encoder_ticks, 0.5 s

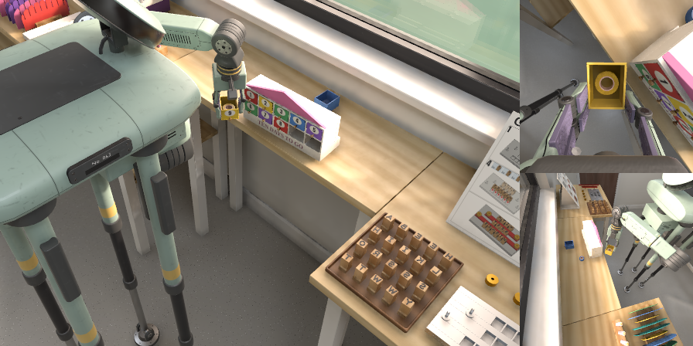R joints -85 111 53 141 57 99 63, 483 47 982, 10 13 -99, 80 -60 0, 49. Torso joints 610. Base. Camera -265 -789 1862, 51 48 -71, 70 -71 2
1079,3307,2654,3657,2701,3171,2764,49,610,0,0,2048

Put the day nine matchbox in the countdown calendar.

1352,3336,2657,3679,2692,3128,2784,45,610,0,0,2048
